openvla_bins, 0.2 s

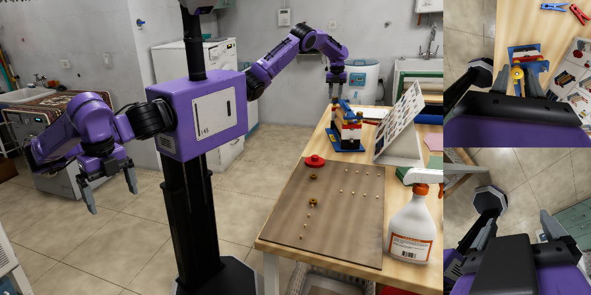R -258 119 735, 8 91 42, -72 34 -60, 94. L 581 -263 1579, 8 91 42, 91 10 -41, 34. Base. Camera 661, -9 -91 -42

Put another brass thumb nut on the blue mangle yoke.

128 128 128 128 128 128 255 127 112 110 128 125 127 93 128 128 128
